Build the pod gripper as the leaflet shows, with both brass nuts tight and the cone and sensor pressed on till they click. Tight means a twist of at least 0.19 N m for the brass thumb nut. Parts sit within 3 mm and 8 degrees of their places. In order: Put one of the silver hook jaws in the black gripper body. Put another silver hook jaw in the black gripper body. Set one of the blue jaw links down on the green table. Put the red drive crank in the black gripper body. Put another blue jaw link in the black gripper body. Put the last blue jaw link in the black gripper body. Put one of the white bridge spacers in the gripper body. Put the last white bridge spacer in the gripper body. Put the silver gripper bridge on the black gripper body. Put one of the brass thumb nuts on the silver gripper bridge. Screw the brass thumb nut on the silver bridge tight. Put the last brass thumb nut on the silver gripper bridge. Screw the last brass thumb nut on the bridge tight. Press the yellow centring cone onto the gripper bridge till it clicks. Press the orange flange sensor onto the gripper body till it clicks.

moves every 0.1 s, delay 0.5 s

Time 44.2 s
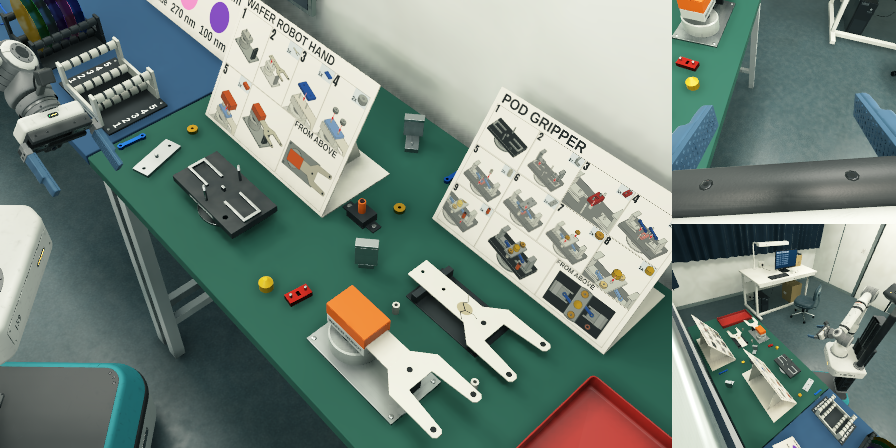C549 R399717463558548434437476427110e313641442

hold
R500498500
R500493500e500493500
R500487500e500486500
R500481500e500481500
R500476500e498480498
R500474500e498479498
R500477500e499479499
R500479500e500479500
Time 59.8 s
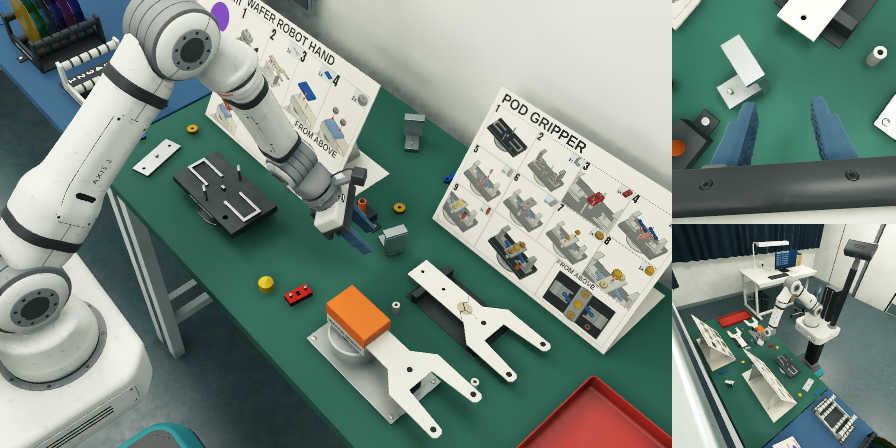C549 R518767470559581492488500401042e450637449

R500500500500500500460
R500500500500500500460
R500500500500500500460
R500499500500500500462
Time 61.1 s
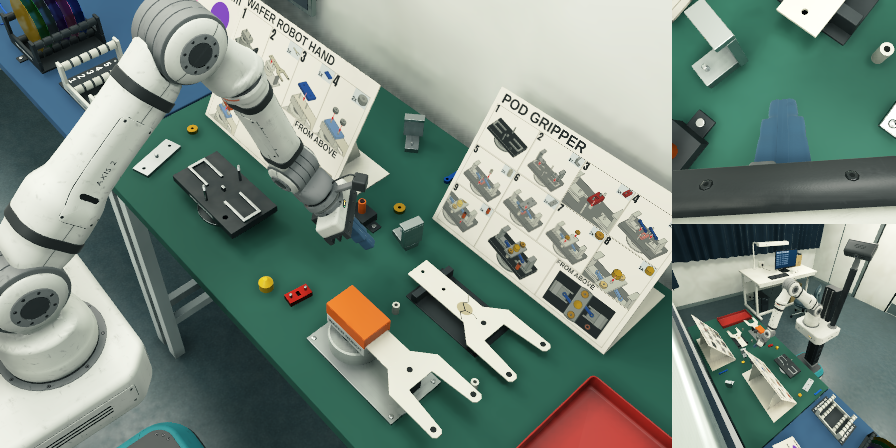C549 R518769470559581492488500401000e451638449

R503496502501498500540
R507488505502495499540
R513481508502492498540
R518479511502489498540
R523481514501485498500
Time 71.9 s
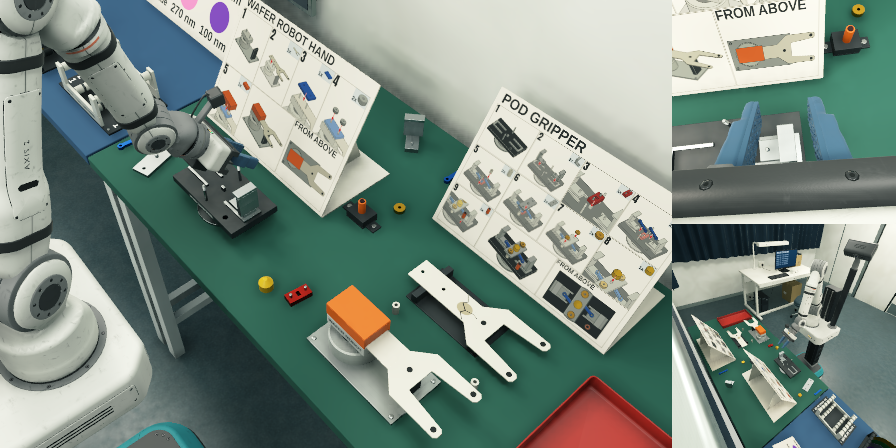C549 R462729496559568544560499420042e406608430

R513490503495513509500
R511494503496512512500
R509498503498511514500
R508501503499509515500
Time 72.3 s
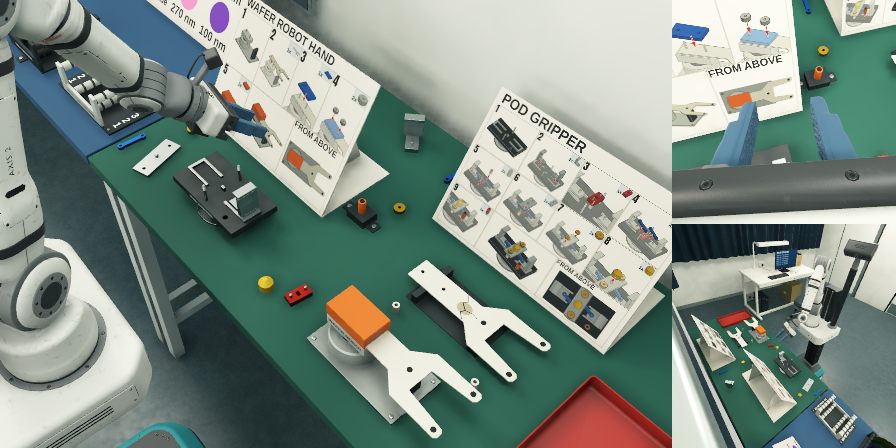C549 R468714497569566530545494411042e402606424

R506502503500506514500
R503503502500504512500
R501504501500503508500
R501504500500502505500
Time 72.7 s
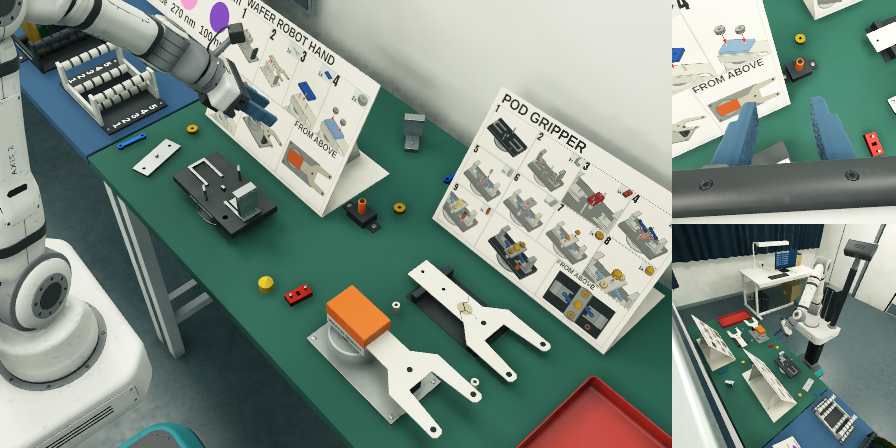C549 R473711499561578515529495404042e404606427

R501503500500501503500
R500501500
hold
hold
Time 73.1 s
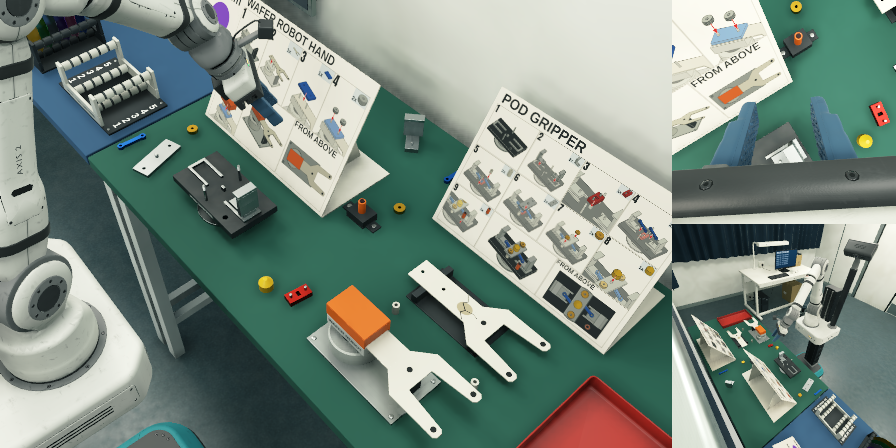C549 R475712500548587511523500403042e408608429

hold
hold
B506500501
B515500502
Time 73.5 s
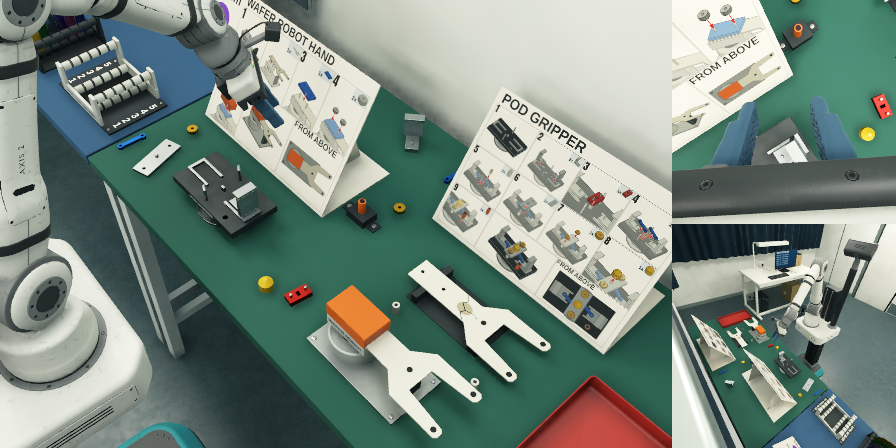C549 R475713500546588510522500402042e408608429

B525500504
B533500506
B539500508
B541501511
B541501512
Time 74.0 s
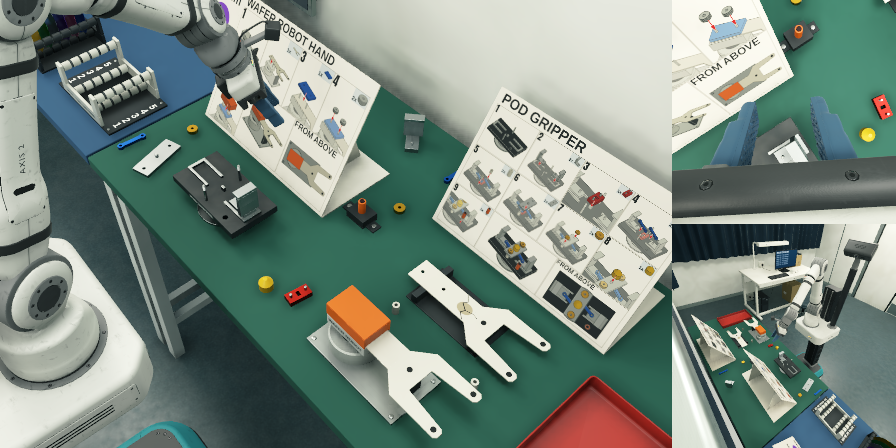C549 R477713501546588511522500402042e411608431

B538501510
B532502508
B523502506
B512502501
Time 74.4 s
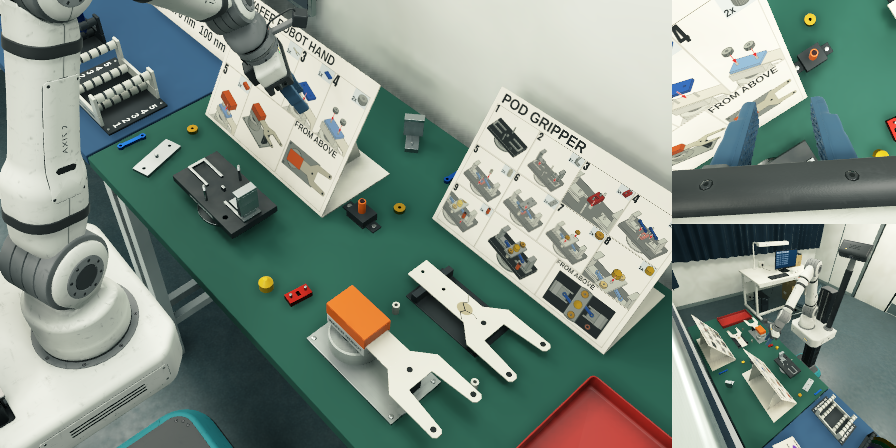C549 R489713512546588511523500403042e422608441

hold
hold
hold
hold
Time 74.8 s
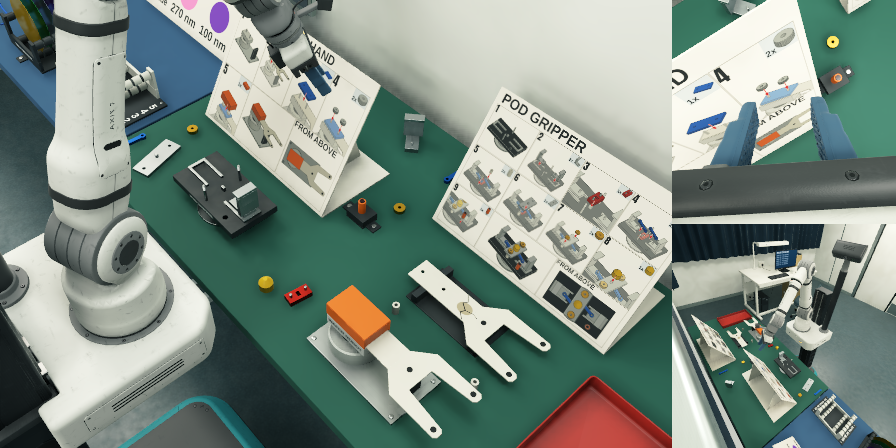C549 R497713523545588512525500403042e432608450

hold
hold
hold
hold
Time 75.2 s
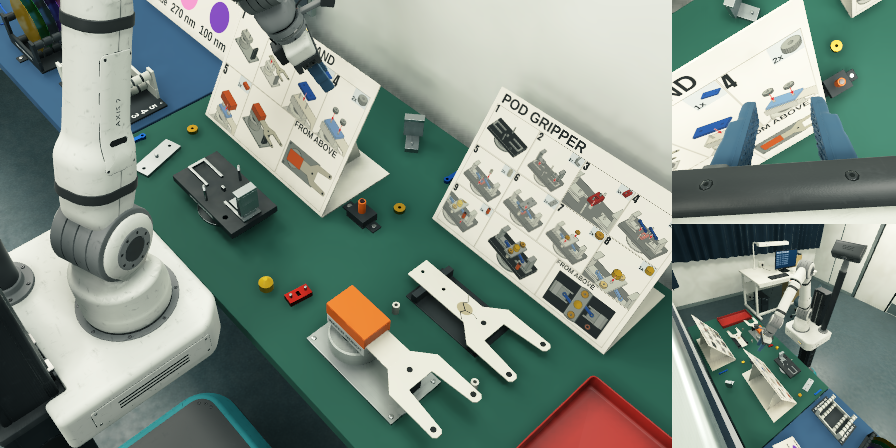C549 R497713524546588512525500403042e433608451

R507494505501502500500 B500500500
R514488511503504499500
R523486518504506499500
R529485523504507499500
R536490528504508500500
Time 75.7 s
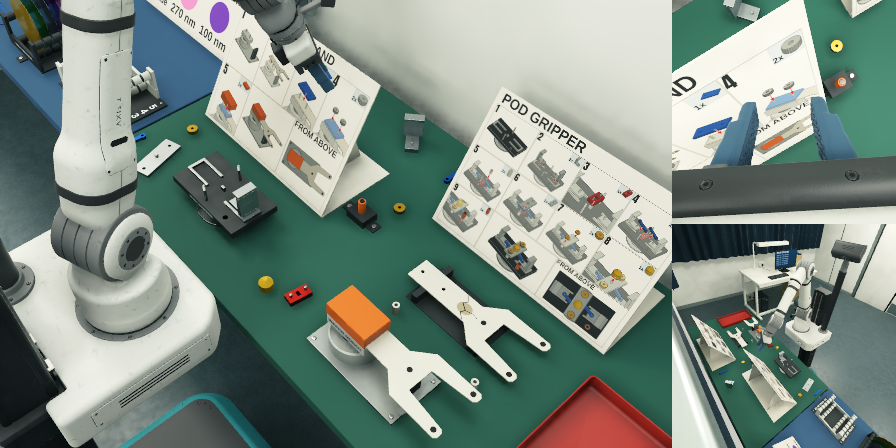C549 R497713524546588512525500403042e433608451

R539497532503510501500
R540508532502510502500
R539518530501509502500
R536526527501508503500
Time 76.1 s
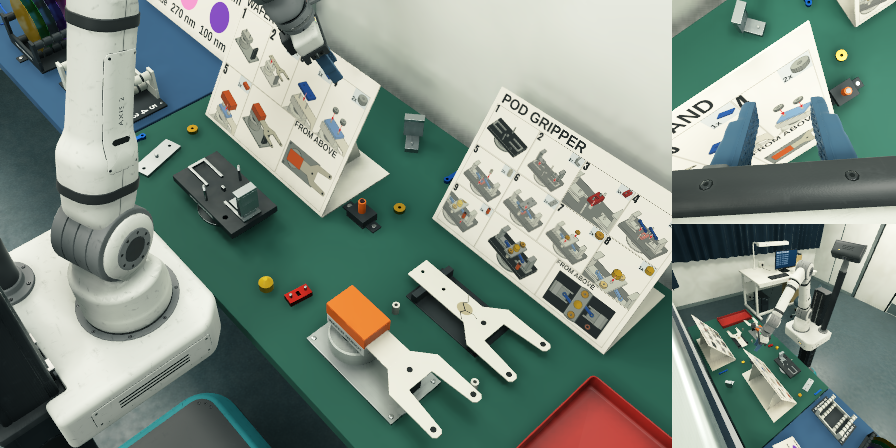C549 R505708529547587513519504402042e436610455

R533532525500507503500
R529538523499506503500
R525542521499506504500
R521545517499505504500
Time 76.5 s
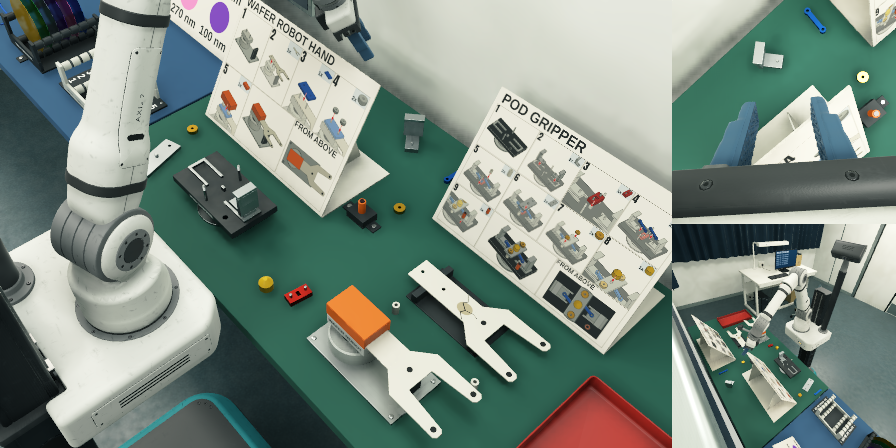C549 R521709542546588509505508400042e448620469

R518547513499504503500
R514550510498503503500
R510550508498503503500
R506544505498502503500
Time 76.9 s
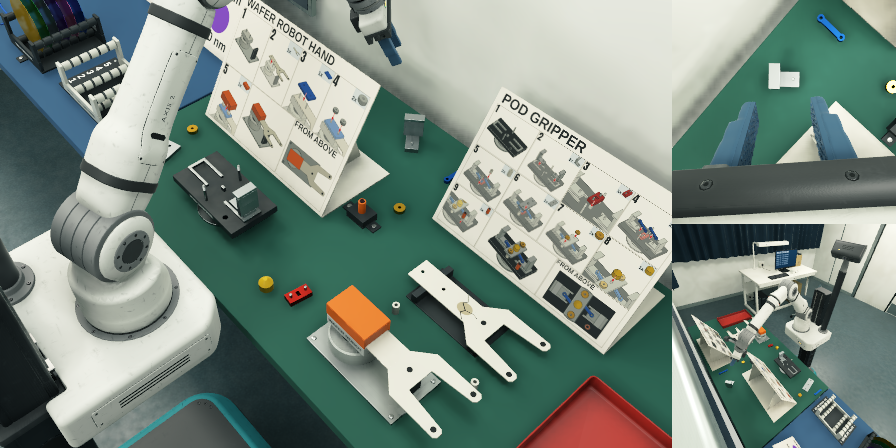C549 R535723553542591504494507400042e461636483

R503535502498501502500
R501524501
R500516500499500500500
R499508500
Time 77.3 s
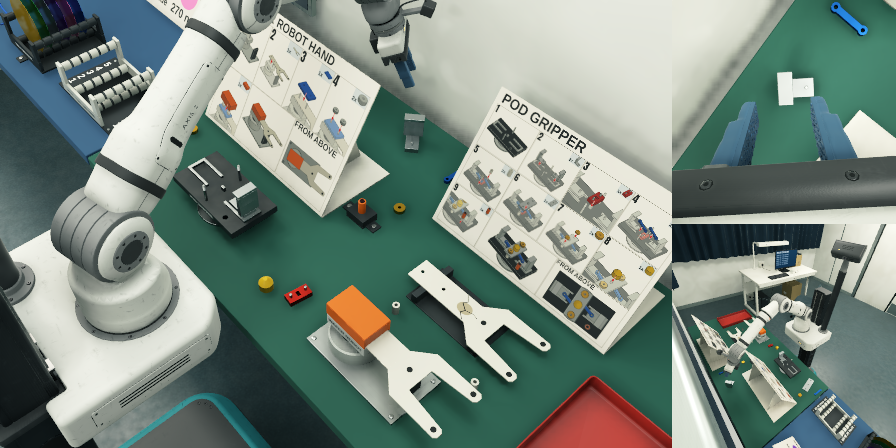C549 R542744558537593499488503401042e469654492

hold
hold
hold
hold
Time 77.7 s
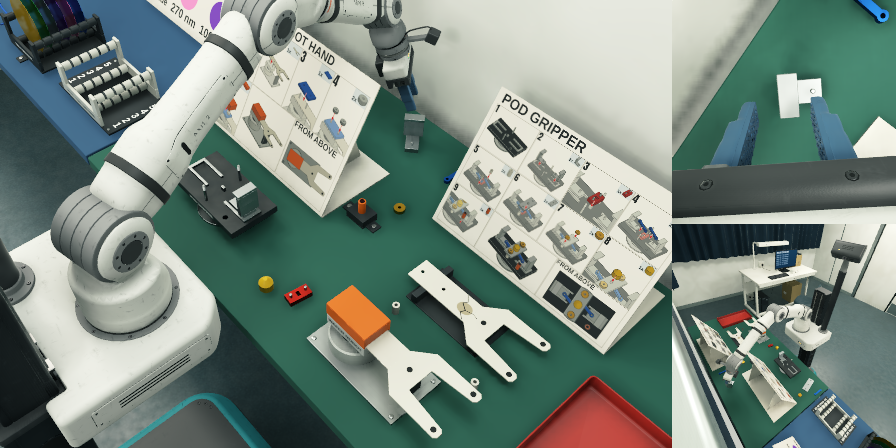C549 R543758559534594496486500401042e472663496

R503505498
R505512497
R506518496
R505521497501499500500
R504518498
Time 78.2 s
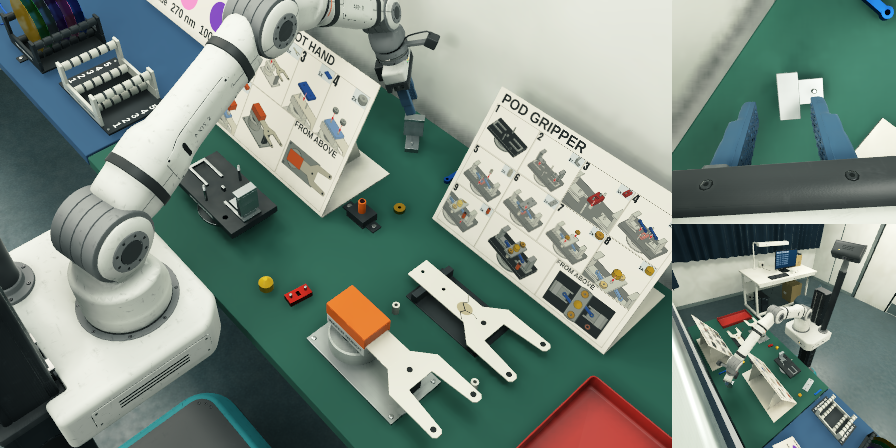C549 R543759559534594495486500401042e472664496

R502513499500500500500
R501507500
R499504500
R499502500
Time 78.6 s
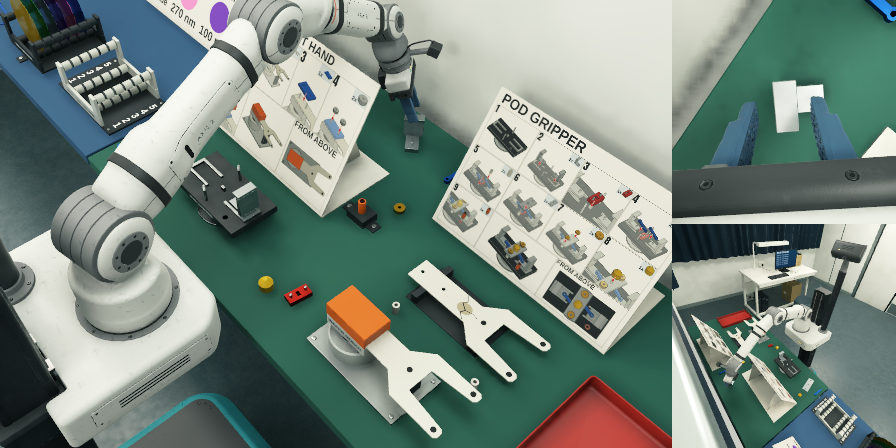C549 R546766558534594496486501401042e474667496

hold
R500500500
R500500499500500500460
R500500499500500500460
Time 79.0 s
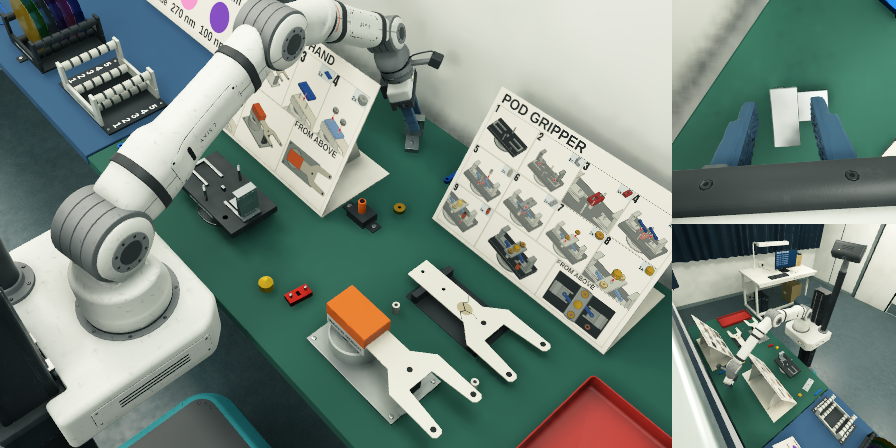C549 R546770558534594496486500401042e475670497

R500499500500500500460
R500499500500500500463
hold
hold
hold
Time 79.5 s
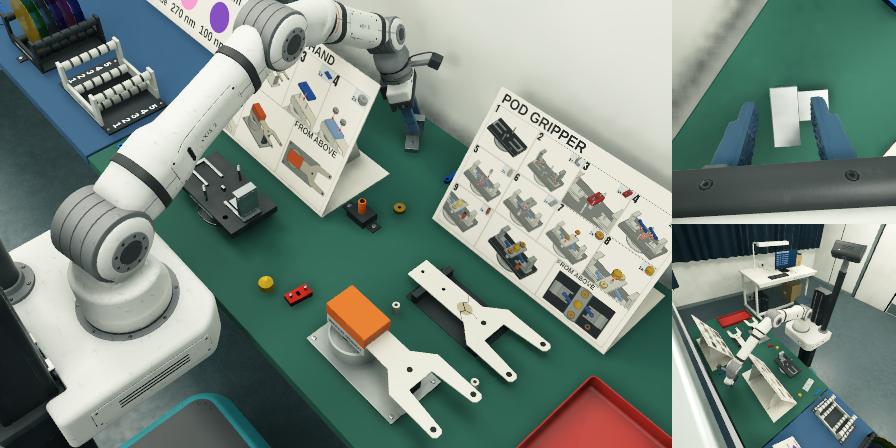C549 R546770558534594496486500401042e475670497

hold
R499491500
R498481500
R498469501501500499500
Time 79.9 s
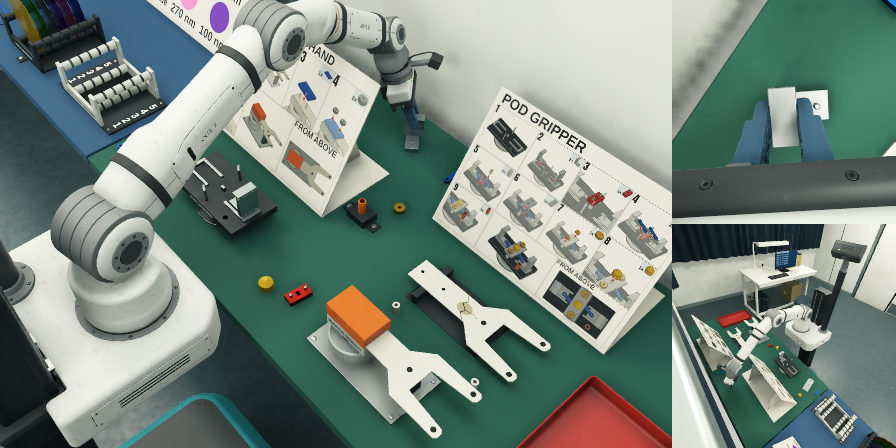C549 R546770558534594496487501401020e475670497

R498461501502500498500
R497454500503500497500
R495449499504499496500
R493446498504499496500
R491446498504499496500
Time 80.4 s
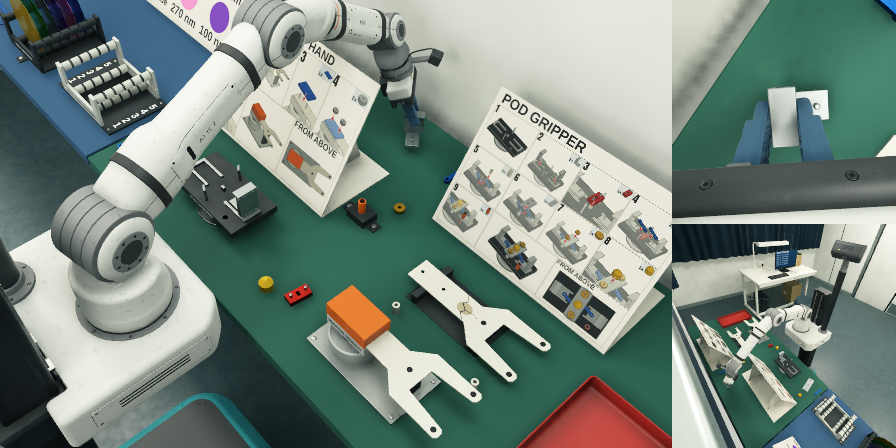C549 R546765558535594496487501401020e474666496

R488448498504498495500
R485449497504498495500
R481450495504498495500
R479451494504497495500
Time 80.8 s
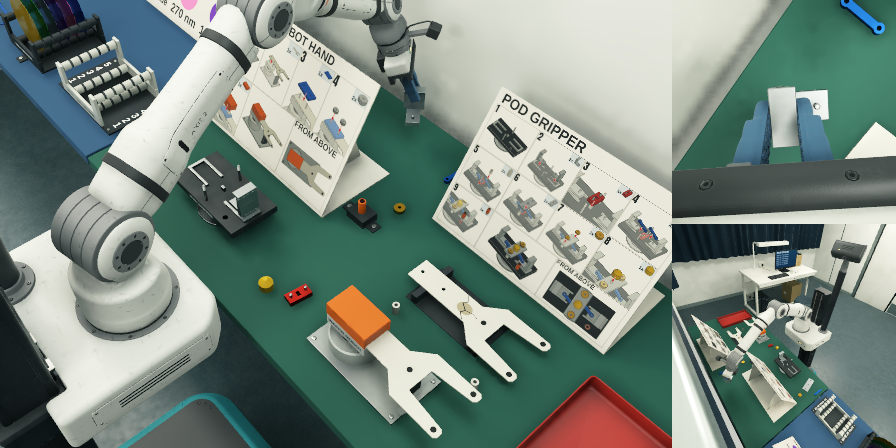C549 R544745558539592501488506401020e468650490

R475454493504497494500
R472455493504496494500
R468458492504495495500
R466461491504495495500
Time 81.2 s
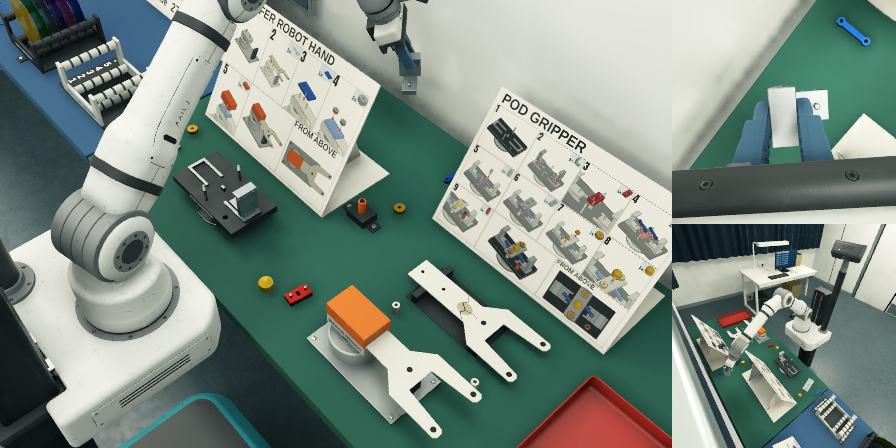C549 R538723557546589508491513401020e459634482

R462466489505494495500
R459470489505493495500
R456475488504493495500
R454479488504492496500
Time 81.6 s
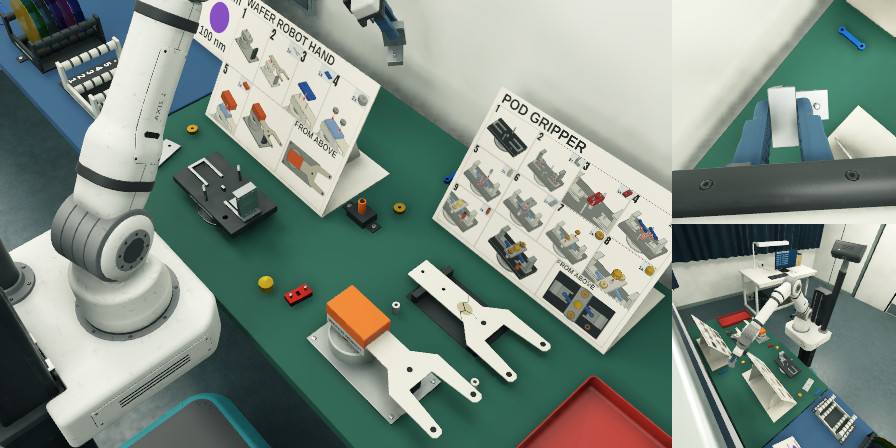C549 R527704554552584516498520402020e447620470

R451486488504490497500
R450491486503490497500
R450497486502489498500
R450503487502489499500
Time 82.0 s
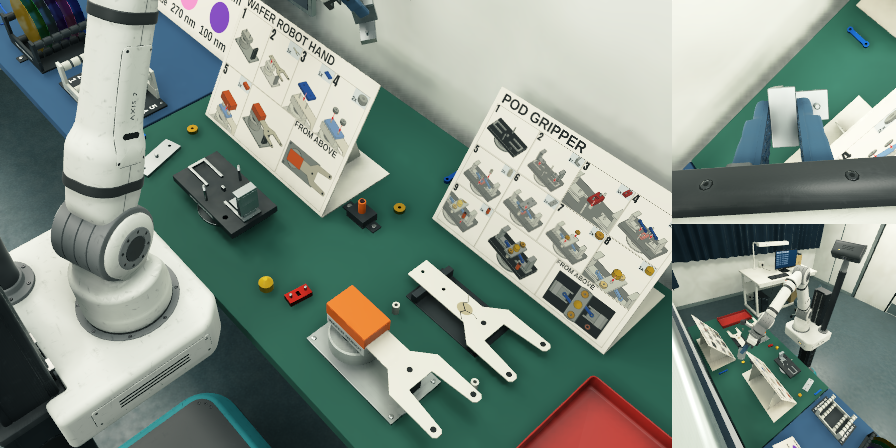C549 R510690549557578527509527404020e434610456

R450510487501488500500
R451515487500488500500
R453521487499488501500
R455527487497488502500
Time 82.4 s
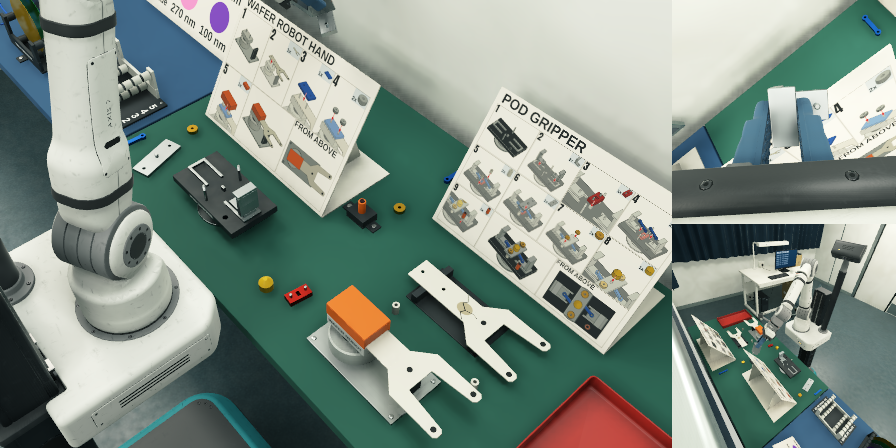C549 R489684544556573539523531408020e423604440

R457531487495488502500
R460535487494489502500
R464539488493490503500
R467543488492491503500
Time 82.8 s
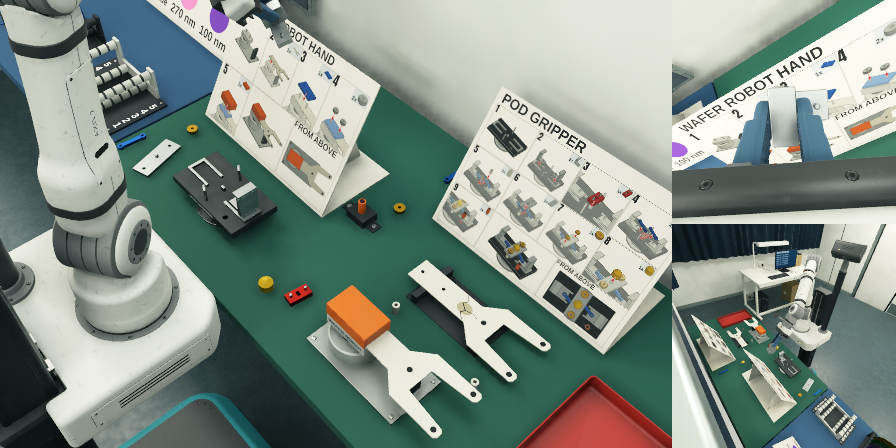C549 R468689538549572549539532414020e418603430

R471546489490492503500
R475548489489492502500
R479549490488493502500
R483550490488495502500
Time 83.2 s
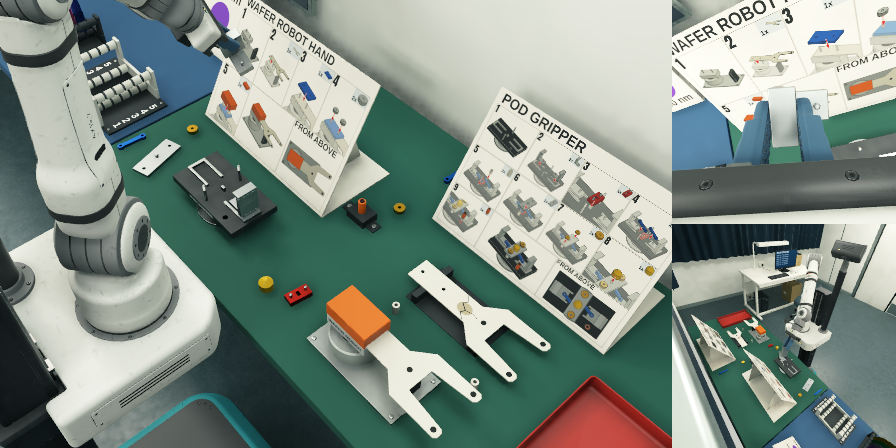C549 R450703533539577551553527419020e417603430

R487551491488496502500
R490550493488497501500
R494542495489498501500
R497533496492499501500
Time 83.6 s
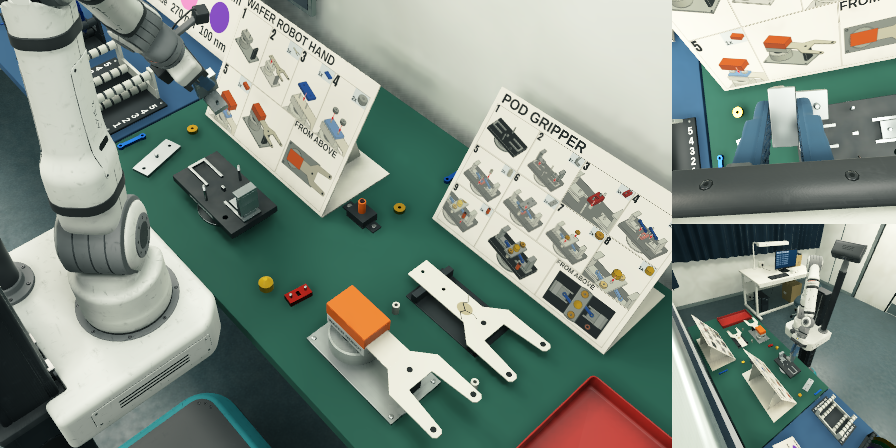C549 R438723528530585543561517423020e417605443

R499522497495500501500
R499513498497500500500
R500506499
hold
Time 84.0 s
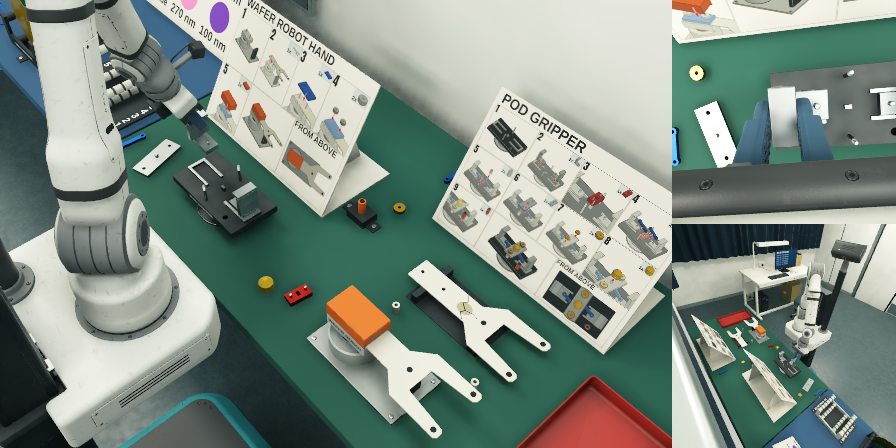C549 R433745525527592529565505424020e417611463

hold
hold
R498501503501500501500
R497503505
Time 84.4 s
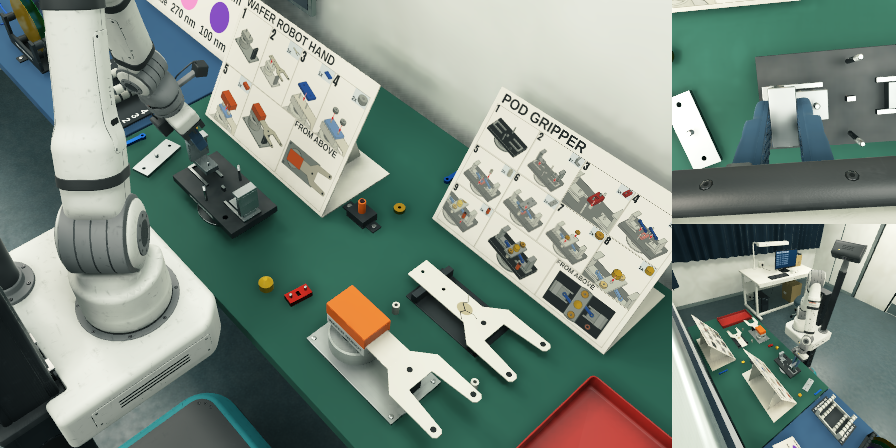C549 R432753524526594522566500425020e416615471

R498504505501500501500
R498504503
R499502501
hold
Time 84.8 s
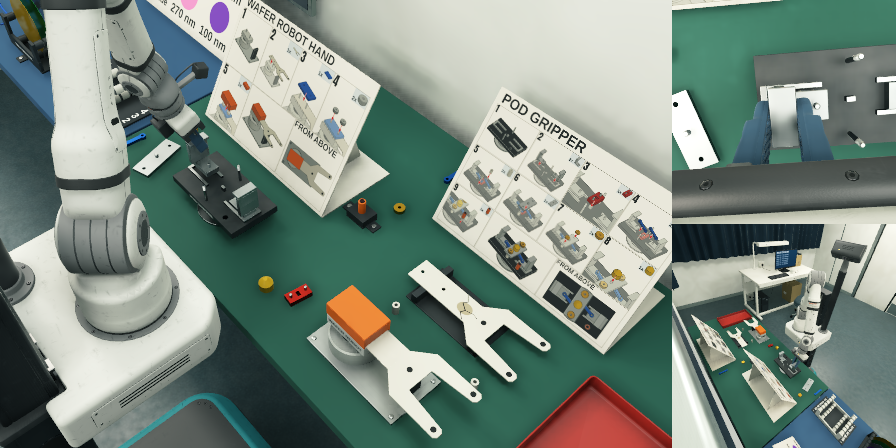C549 R432754524526594523566500425020e417615471

hold
R500500500
R500501500
R500503500
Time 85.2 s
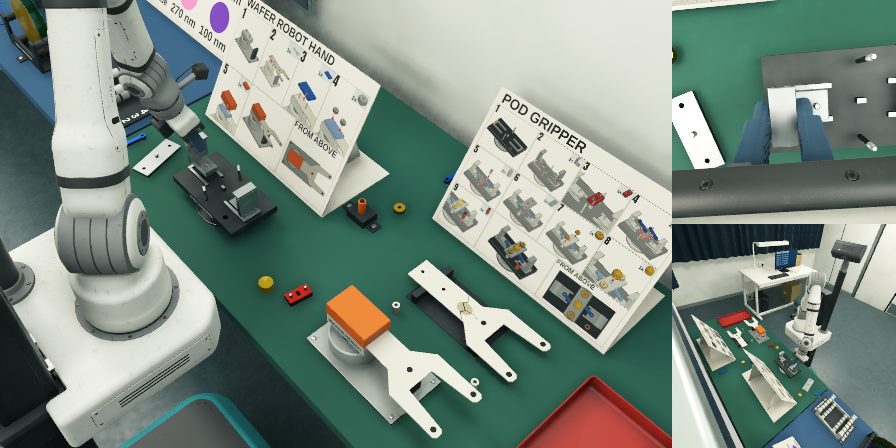C549 R431755526524594524566502425020e416616473

R500503500
R500502499
R500501499501500500500
R500501499
R500502500
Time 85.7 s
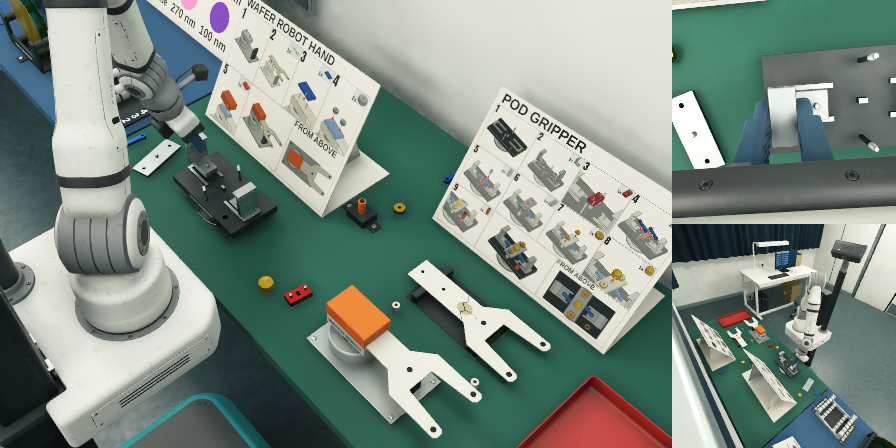C549 R431756526524594524566502425020e416617474

R500502500
R500502500
R499501501
hold
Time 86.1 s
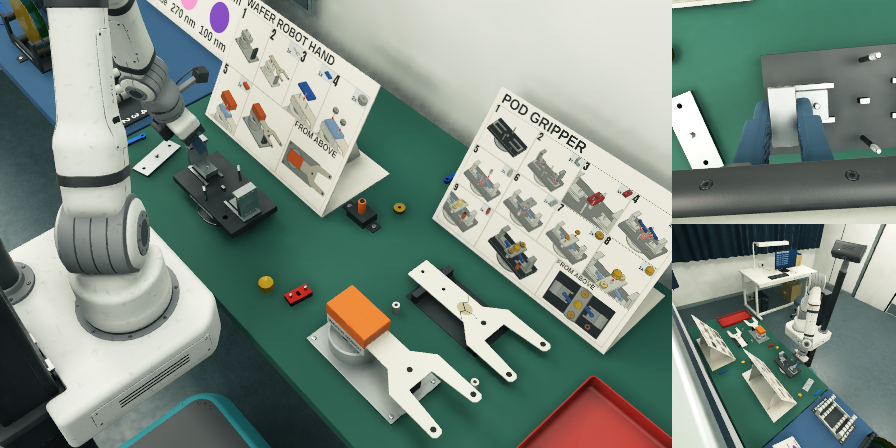C549 R431757526524594524566503425020e416617474

R499500501
R499501501
hold
R499502502
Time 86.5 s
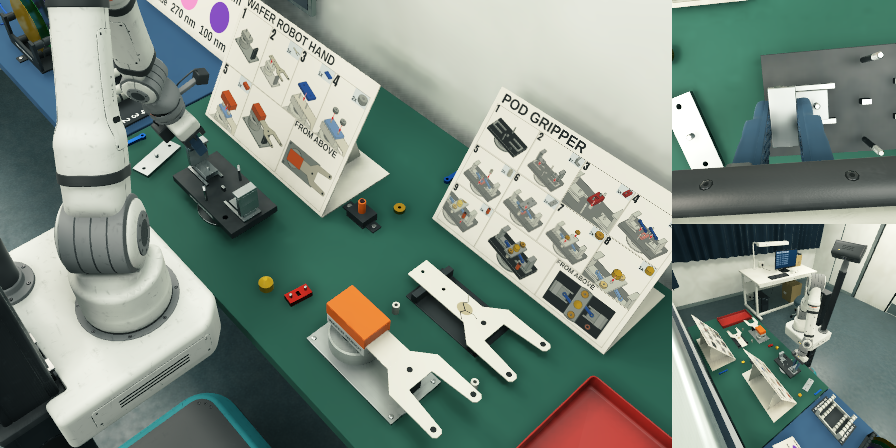C549 R431758526524594524566503425020e416618475

R499502502
hold
hold
hold
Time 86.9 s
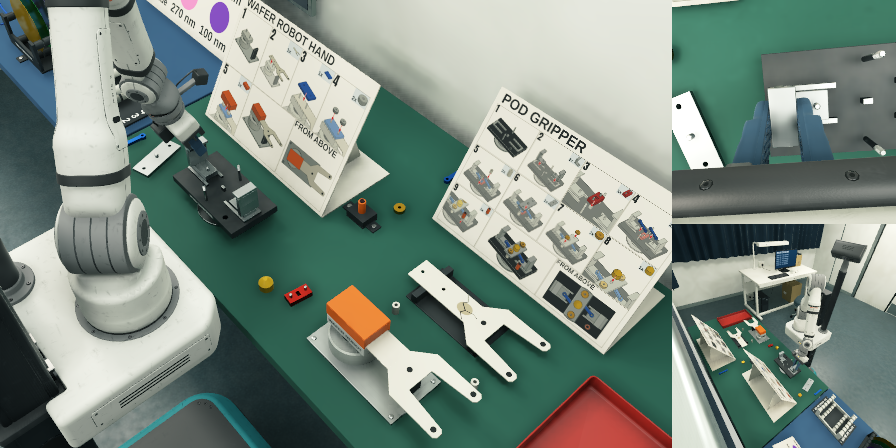C549 R431758526525594524566502424020e416618476

R500499501500500501510
R500499501500500501507
hold
hold
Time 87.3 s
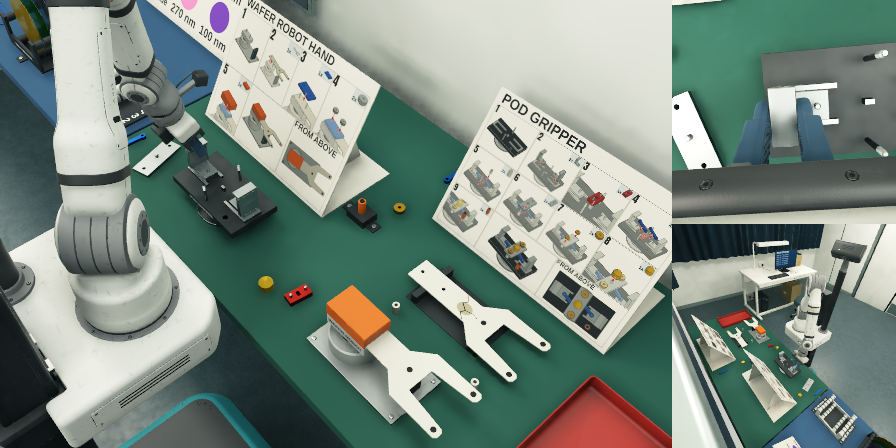C549 R431759526525594524566502424020e416618477

R500500500
hold
hold
hold
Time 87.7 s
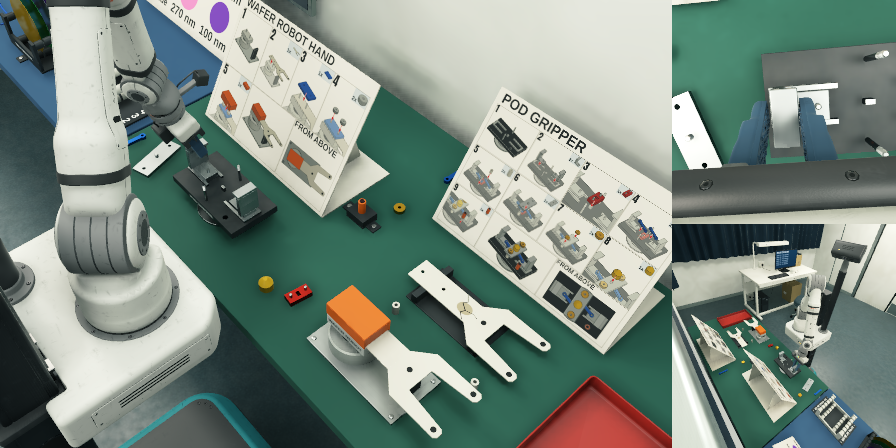C549 R431759527524594524566502425030e416618476

hold
hold
R500495500
R500490500
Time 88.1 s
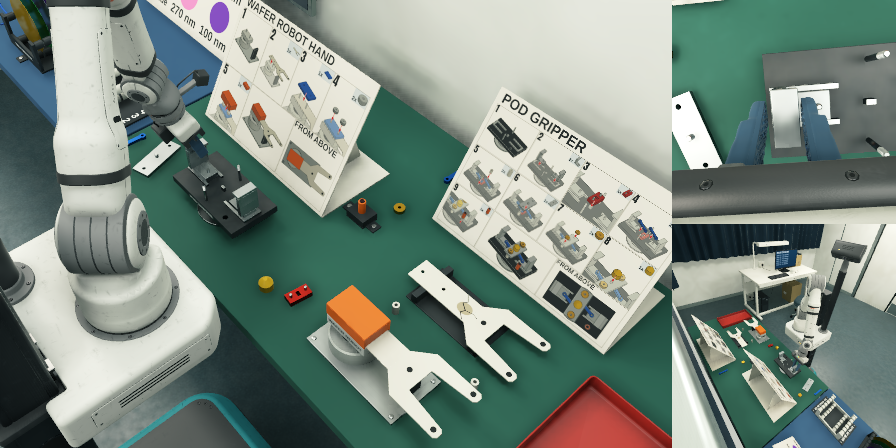C549 R431759527524594524565503424027e416618476

R500485500501500500500
R500481500502501500500
R500476501504502500500
R500472501506504501540
R502464502509509501540
R505456503513514502540
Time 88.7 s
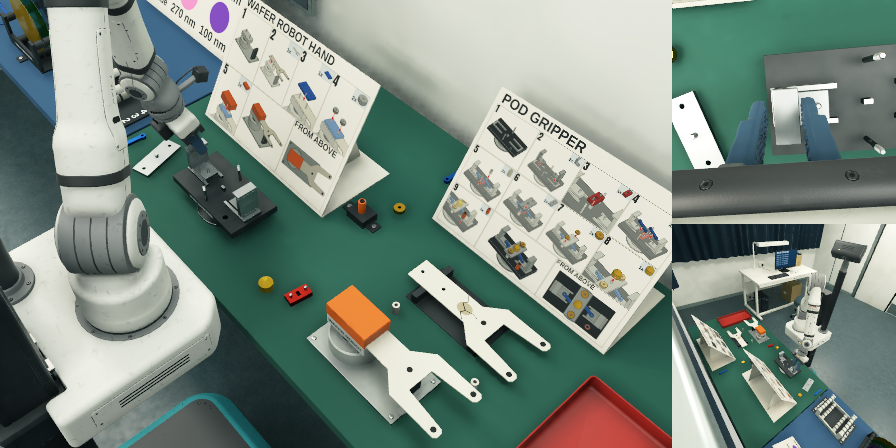C549 R431755527524594524566503425027e416616473

R509453504515518504540
R513455504514522505540
R517462504513524505538
R519468504512525506500
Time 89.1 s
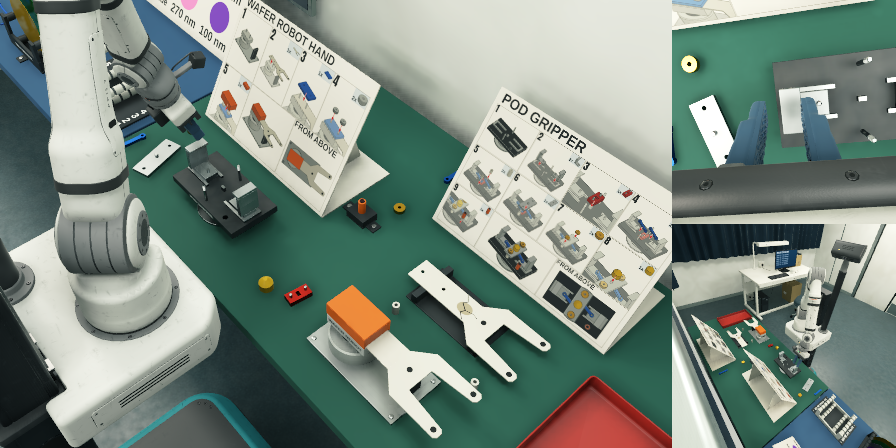C549 R431743527525592531560511421031e416610460

R521473503511526506500
R524476502511526507500
R525480501510526507500
R527482501509526506500
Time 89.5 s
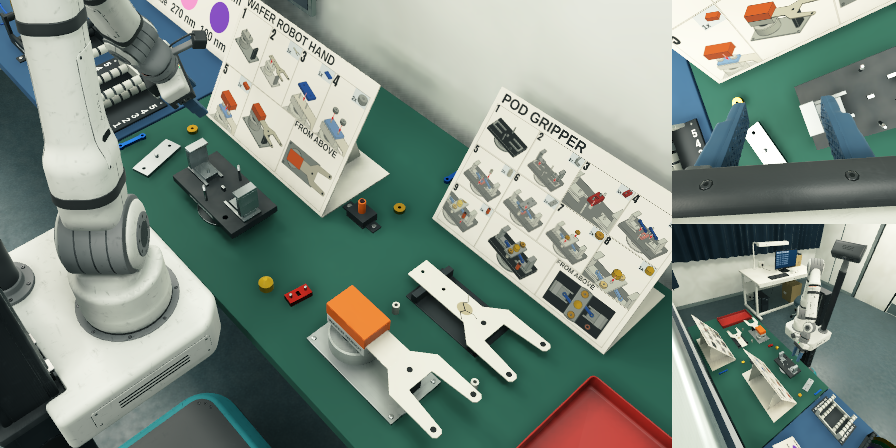C549 R436724529530586541532532411067e417604443

R528484501509526506500
R529486501509526506500
R530488501509526507500
R531490501509526507500
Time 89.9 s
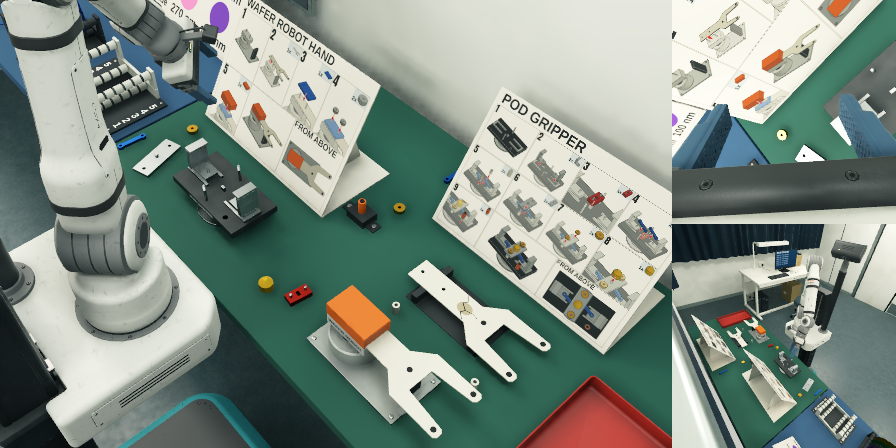C549 R446713529537583542493548412087e418603436

R532491500508526506500
R532492499508526506500
R532493500508527506500
R533494500508527506500
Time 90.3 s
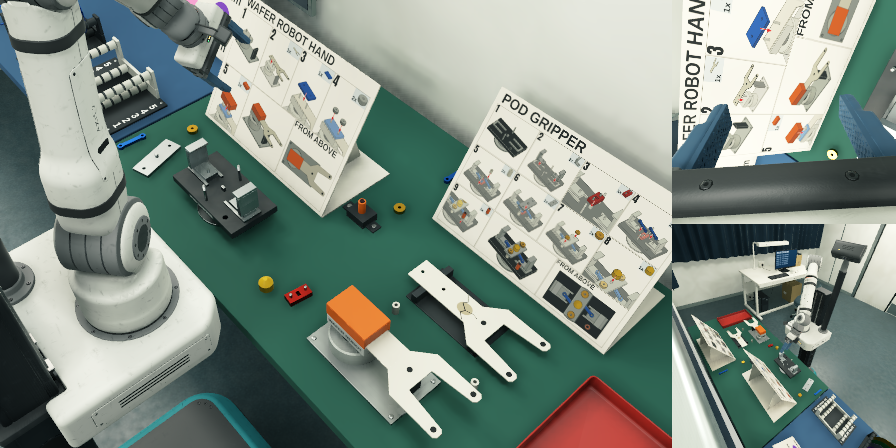C549 R459707530544582537456556429087e419603435

R534496500508526505500
R535497500509526505500
R535498499509527505500
R535499500508527505500
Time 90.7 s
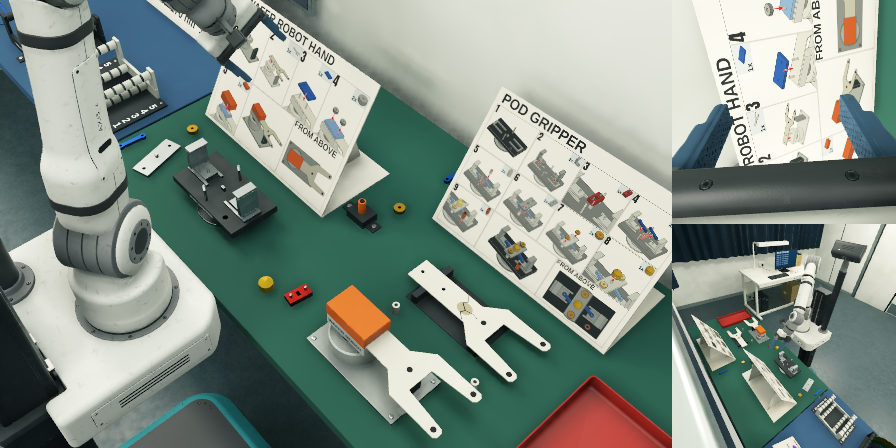C549 R473704530548583529428556460087e422604439

R535500500508527505500
R535501500509526504500
R536503499509526504500
R536504499509527504500
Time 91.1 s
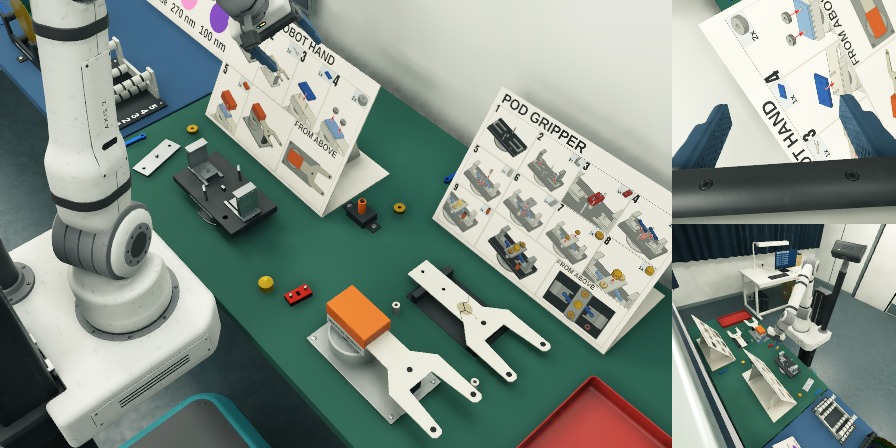C549 R488703529551584520415552498087e426605445

R537505500509527504500
R536506500508526504500
R536507500508526504500
R536509501509527503500
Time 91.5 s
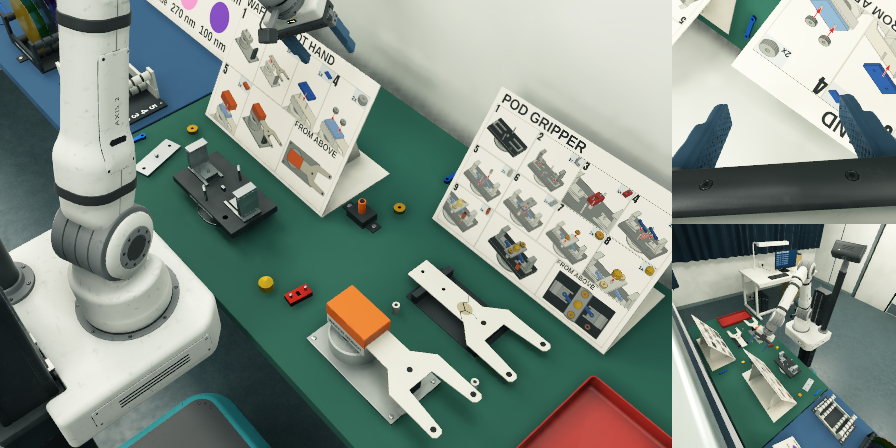C549 R503703529550586511418543538087e433608452

R536511501509527503500
R536512500509526503500
R536514500509526503500
R535516501509527503500
